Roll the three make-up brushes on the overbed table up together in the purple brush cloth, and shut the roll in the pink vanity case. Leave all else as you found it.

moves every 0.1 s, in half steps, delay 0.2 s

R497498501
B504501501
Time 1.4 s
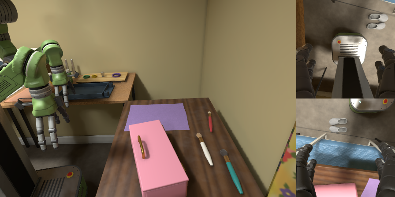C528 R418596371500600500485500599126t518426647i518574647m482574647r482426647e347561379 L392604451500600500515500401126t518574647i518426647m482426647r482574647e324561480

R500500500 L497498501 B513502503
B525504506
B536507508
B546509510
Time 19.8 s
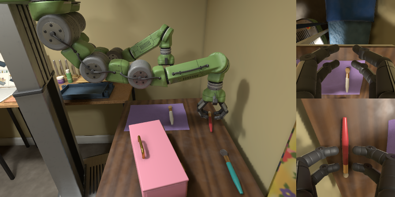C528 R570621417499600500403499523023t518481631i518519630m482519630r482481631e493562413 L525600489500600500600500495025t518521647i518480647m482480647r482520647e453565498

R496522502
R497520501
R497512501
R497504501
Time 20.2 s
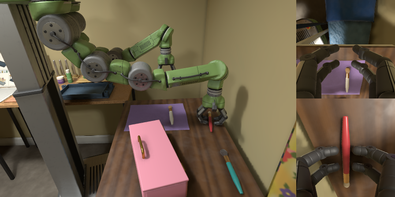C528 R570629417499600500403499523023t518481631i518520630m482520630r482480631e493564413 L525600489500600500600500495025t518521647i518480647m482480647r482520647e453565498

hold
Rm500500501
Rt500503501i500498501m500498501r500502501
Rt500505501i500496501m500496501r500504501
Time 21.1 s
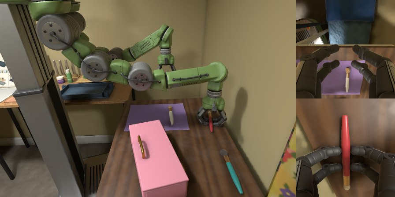C528 R570630417500600500403500523014t518486630i518515630m482515630r482485630e493564413 L525600489500600500600500495025t518521647i518480647m482480647r482520647e453565498

Rt500501498i500496497m500496497r500504497
Rt500504498i500493496m500493496r500507496
Rt500504498i500492496r500508496
Ri500494497m500493497
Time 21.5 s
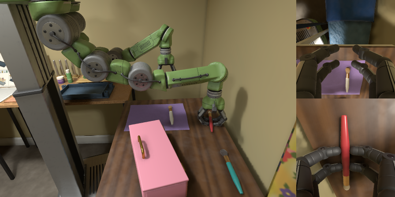C528 R570630417500600500403500523014t518485630i518514630m482514630r482486630e493564413 L525600489500600500600500495025t518521647i518480647m482480647r482520647e453565498

Ri500494498
hold
hold
R495492501
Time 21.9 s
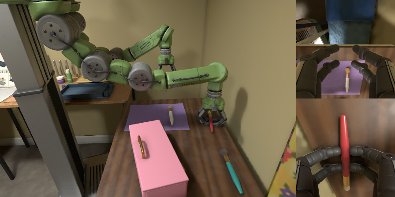C528 R570631417500600500403500523011t518486629i518513629m482513629r482487629e493564413 L525600489500600500600500495025t518521647i518480647m482480647r482520647e453565498

R493480500
R489468503
R483462506499498497500
R465454512500496496500
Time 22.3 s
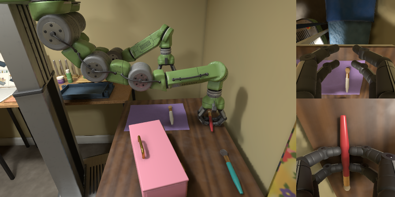C528 R570629417500600500403500523011t518486629i518513630m482513629r482487629e493564413 L525600489500600500600500495025t518521647i518480647m482480647r482520647e453565498

R445450519500494496500
R424462528499492495500
R407478534499490495500
R396490537499490495500
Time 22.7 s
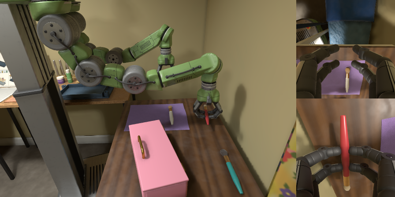C528 R565621419502600500402502521011t518486629i518513630m482513629r482487629e485568414 L525600489500600500600500495025t518521647i518480647m482480647r482520647e453565498

R395496539499490495500
R395504539499490495500
R397512538499490495500
R409522533498492496500e414522497
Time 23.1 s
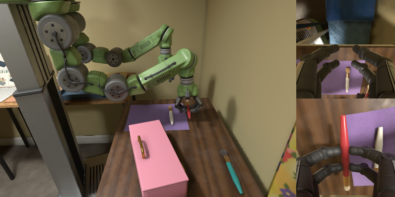C528 R543617427509600499401509513011t518486629i518513630m482513629r482487629e464577416 L525600489500600500600500495025t518521647i518480647m482480647r482520647e453565498

R424532528499492497500
R445536519
R465536512500496500500
R484532507
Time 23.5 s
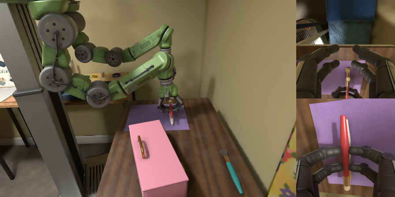C528 R524621433514599499401514507011t518486629i518513630m482513629r482487629e445583415 L525600489500600500600500495025t518521647i518480647m482480647r482520647e454565498

R492530502
R497516501
R497504501
hold
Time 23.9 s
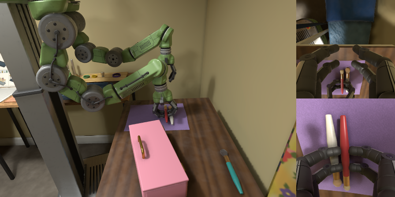C528 R520629435513599499401514505011t518486629i518513630m482513629r482487629e440586414 L525600489500600500600500495025t518521647i518480647m482480647r482520647e454565498

hold
Ri500495498m500495498r500505498
Rt500501499i500498499m500498499r500502499
Rt500499500i500501500m500501500r500499500
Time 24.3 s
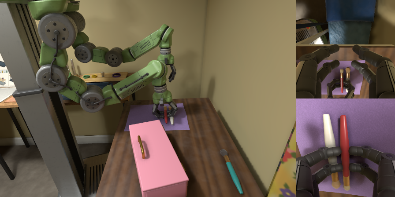C528 R520629435514599499401514505011t518486629i518513630m482513629r482487629e440587414 L525600489500600500600500495025t518521647i518480647m482480647r482520647e454565498

Rt500499500i500501500m500501500r500499500
R498498499t500498500i500501500m500501500r500499500
R499482497r500499500
R503464495
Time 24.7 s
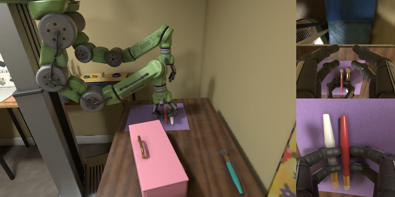C528 R520629435514599499401514505013t518485629i518514630m482514630r482486630e439587414 L525600489500600500600500495025t518521647i518480647m482480647r482520647e454565498

R511450481i500501500m500501500r500499500
R517448462499500502500t500500501
R529454438500500504500i500502500
R540464419t500500501m500501500r500499501
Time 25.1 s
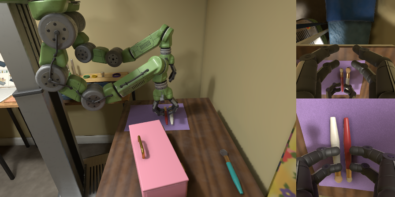C528 R521623433514599499401514505015t518484629i518515630m482515630r482485630e441584414 L525600489500600500600500495025t518521647i518480647m482480647r482520647e454565498

R548478408500500504500
R548490405500500504500
R549496403500500504500
R547498402
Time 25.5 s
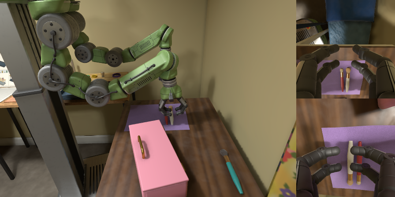C528 R529615417510599500401510505017t518483630i518516630m482516630r482484630e450579412 L525600489501600500600499495025t518521647i518480647m482480647r482520647e453565498

R548500405499502502500
R548500405498502503500
R548498405498500503500
R548498405499500502500
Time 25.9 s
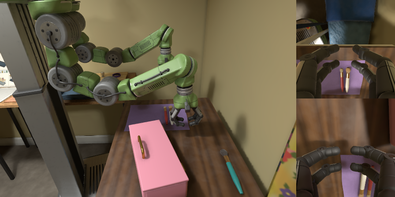C528 R540615396507600500400507506017t518483630i518517630m482516630r482484631e462575406 L525600489501600500600499495025t518521647i518480647m482480647r482520647e453565498

R548500405499500502500
R548500405498500503500
R548498405
R548498408497500501500
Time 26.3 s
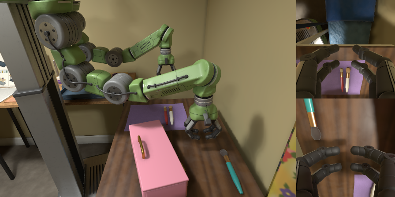C528 R550616376503600501400503506017t518483630i518517630m482516630r482484631e475568396 L525600489501600500600499495025t518521647i518480647m482480647r482520647e453565498

R543498417499500502500
R536498429
R527498449498500499500
R516496468
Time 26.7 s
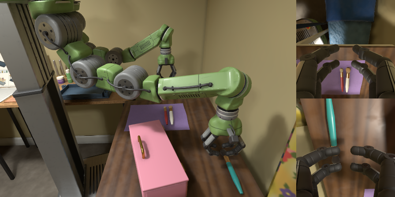C528 R560616356500600501400500506017t518483630i518517630m482516630r482484631e489557385 L525600489501600500600499495025t518521647i518480647m482480647r482520647e453565498

R508496486
R501498498498500499500
hold
hold
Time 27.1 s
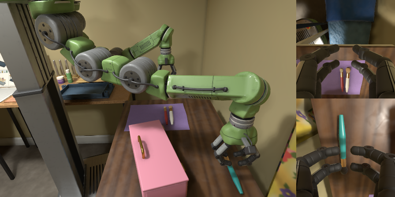C528 R565616347500600500400500505017t518483630i518517630m482516630r482484631e494550379 L525600489500600500600500495025t518521647i518480647m482480647r482520647e453565498

R501514503t500497500i500503500m500503500r500497500
R505530503t500496500i500504500m500505500r500495500
R505540503
R505538503
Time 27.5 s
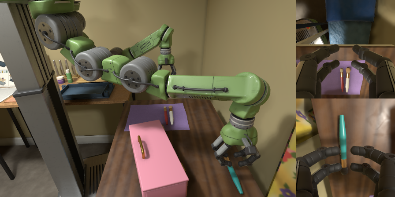C528 R565617347500600500400500506018t518483630i518517630m482517630r482483631e495550379 L525600489500600500600500495025t518521647i518480647m482480647r482520647e453565498

R501534503
R499526502
R496522502e509500496
R496520502e505498499
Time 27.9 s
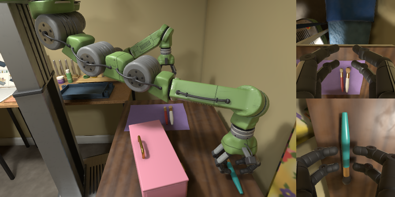C528 R567625347499600500400499505025t518479630i518520630m482521630r482479631e497548378 L525600489500600500600500495025t518521647i518480647m482480647r482520647e453565498

R496512502
R496500502
hold
Rt500500501m500500501
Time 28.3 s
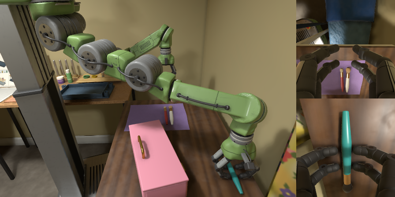C528 R567630347500600500400500505025t518479630i518520630m482521630r482480630e499548378 L525600489500600500600500495025t518521647i518480647m482480647r482520647e453565498

Rt500504501i500498501m500498501r500502501
Rt500506501i500496501m500496501r500504501
Ri500495500m500495500r500505500
Rt500503500i500495500m500495500r500505500
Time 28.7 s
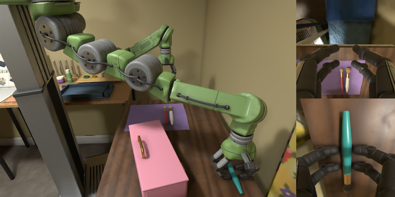C528 R567630347500600500400500505022t518482631i518520631m482520631r482480631e499548378 L525600489500600500600500495025t518521647i518480647m482480647r482520647e453565498

Rt500502500i500495500m500495500r500505500
Rt500497500i500501500m500495500r500505500
Rt500499499i500498499m500499499r500501499
Rt500502498i500495497m500496497r500504497
Rt500505498i500492496m500493496r500507496
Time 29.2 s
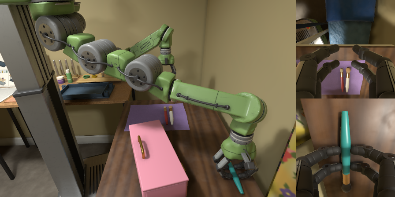C528 R567630347500600500400500506014t518485631i518516631m482515631r482486631e499548378 L525600489500600500600500495025t518521647i518480647m482480647r482520647e453565498

Rt500505498i500492496m500492496r500508496
Ri500493497
hold
hold
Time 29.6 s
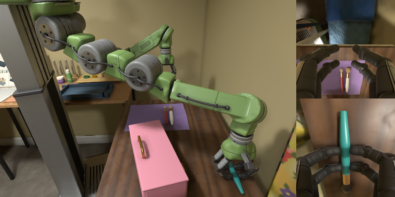C528 R567630347500600500400500506013t518485630i518514630m482514630r482486630e499548378 L525600489500600500600500495025t518521647i518480647m482480647r482520647e453565498

R494488503
R494478503
R493466508
R486460517
R476452534499500497500
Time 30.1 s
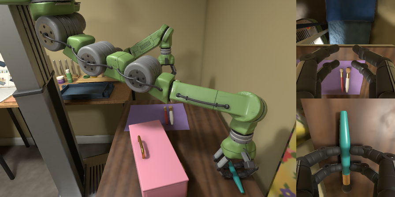C528 R567629348500600500400500506013t518485630i518514630m482514630r482486630e498549378 L525600489500600500600500495025t518521647i518480647m482480647r482520647e453565498

R466450552
R454462573499500497500
R445476588500500496500
R441490595
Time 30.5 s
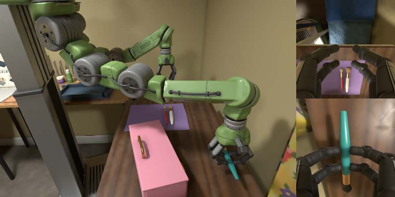C528 R564621352501600499400501506013t518485630i518514630m482514630r482486630e490557384 L525600489500600500600500495025t518521647i518480647m482480647r482520647e453565498

R441496595501500498500
R441500595501500498500
R440502597501500498500
R441500598501498498500
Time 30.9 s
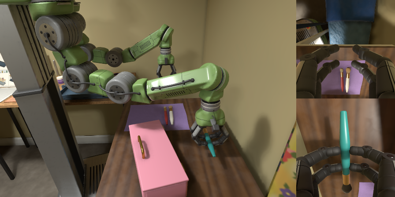C528 R553617371505600499400505506013t518485630i518514630m482514630r482486630e475568395 L525600489500600500600500495025t518521647i518480647m482480647r482520647e453565498

R441500598501498498500
R442500596501500498500
R442502596501500498500
R441502595502500497500
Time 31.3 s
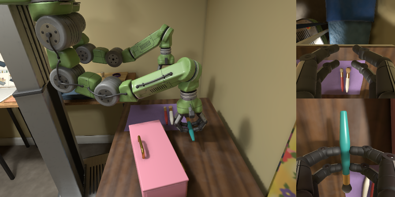C528 R539617393508600499400508505013t518485630i518514630m482514630r482486630e460575405 L525600489500600500600500495025t518521647i518480647m482480647r482520647e454565498

R440500597502500497500
R441504595499500497500
R443510594499500497500
R448522586501500498500
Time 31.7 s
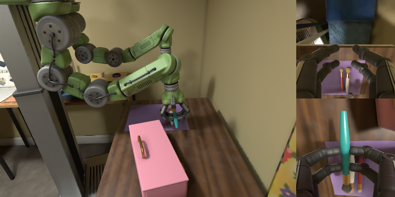C528 R527617413511599499401511505013t518485630i518514630m482514630r482486630e447579411 L525600489500600500600500495025t518521647i518480647m482480647r482520647e454565498

R456530572501500498500
R468536551
R479536532503500499500
R488532516503500499500
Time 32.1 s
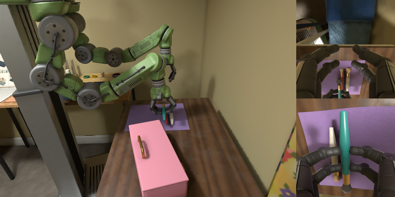C528 R517620429513599498401513505013t518485630i518514630m482514630r482486630e437583413 L525600489500600500600500495025t518521647i518480647m482480647r482520647e454565498

R494528506
R499518502
hold
hold
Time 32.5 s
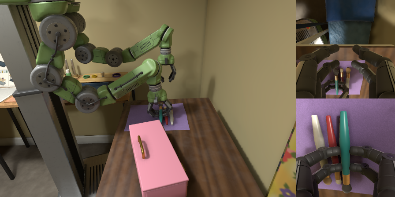C528 R513627435514599499401514506013t518485630i518514630m482514630r482486630e434587413 L525600489500600500600500495025t518521647i518480647m482480647r482520647e454565498

R497498501
Rt500503498i500495498m500495498r500506498
Rt500501499i500498499m500498499r500502499
Rt500499500i500501500m500501500r500499500
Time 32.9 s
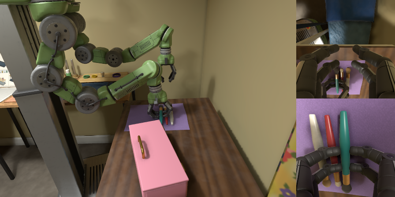C528 R514629436514599499401514506013t518485630i518514630m482514630r482486630e434587413 L525600489500600500600500495025t518521647i518480647m482480647r482520647e454565498

Rt500499500m500501500
Rt500498500i500502500m500502500r500498500
hold
R497496501
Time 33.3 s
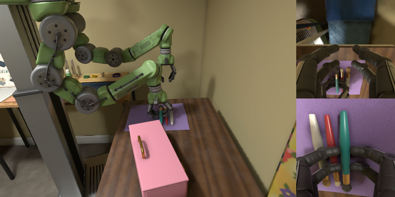C528 R514629436514599499401514506015t518484630i518515630m482515630r482485630e434587413 L525600489500600500600500495025t518521647i518480647m482480647r482520647e454565498

R497480501
R498460499m500501500
R500442500499500509500i500501500r500499500
R502434501501500519500
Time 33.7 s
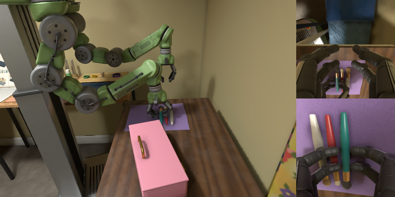C528 R513627436514599499401514506018t518482630i518516630m482516630r482483630e434587413 L525600489500600500600500495025t518521647i518480647m482480647r482520647e454565498

R502438501501500519500
R500450500501500514500
R497472501501500510500e514456504 Le502502501
R497488501
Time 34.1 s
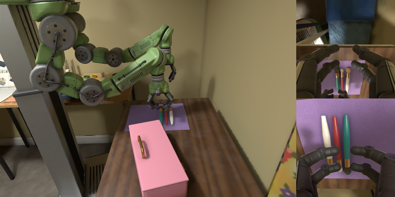C528 R514615435504600500400504506019t518482630i518517630m482517630r482483630e441578415 L525600489500600500600500495025t518521647i518480647m482480647r482520647e454565498

hold
hold
hold
hold
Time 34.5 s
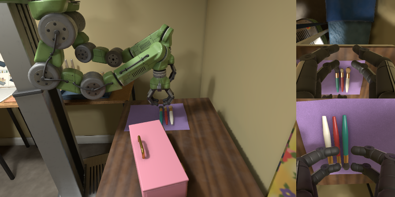C528 R513611436500600500400500506019t518482630i518517630m482517630r482483630e443572415 L525600489500600500600500495025t518521647i518480647m482480647r482520647e454565498

R500500500
R500502500
R498500499
R498498499
hold
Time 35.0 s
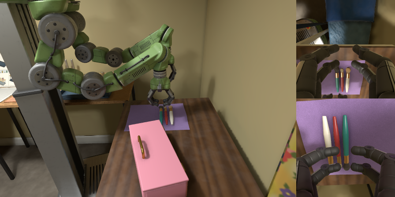C528 R514612436500600500400500506019t518482630i518517630m482517630r482483630e443572415 L525600489500600500600500495025t518521647i518480647m482480647r482520647e454565498

hold
Rt500498503i500503503m500503503r500498503
Rt500487511i500514511m500514511r500486511
Rt500467517i500534517m500535517r500466517
Rt500455513i500543513m500543513r500457513
Rt500463505i500537505m500537505r500463505
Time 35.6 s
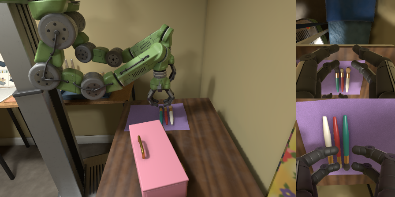C528 R514612435500600500400500506028t518478635i518522635m482522635r482478635e443572415 L525600489500600500600500495025t518521647i518480647m482480647r482520647e454565498

Rt500477499i500523499m500523499r500476499
Ri500513498m500513498r500487498
Rm500506499
hold
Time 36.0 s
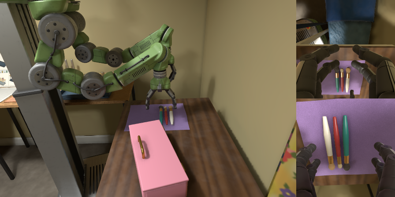C528 R514612435500600500400500506121t518430648i518568648m482568648r482432648e443572415 L525600489500600500600500495025t518521647i518480647m482480647r482520647e454565498

Rt500499500
R507500508500498500500t500508500i500493500m500494500r500506500 L501502505500498500500t500503500i500497500m500497500r500503500
R519500523500494500500t500512500i500488500m500488500r500511500 L508506514500494500500
R539502541500490500500t500511500i500488500m500489500r500511500e542488519 L517510526500492500500
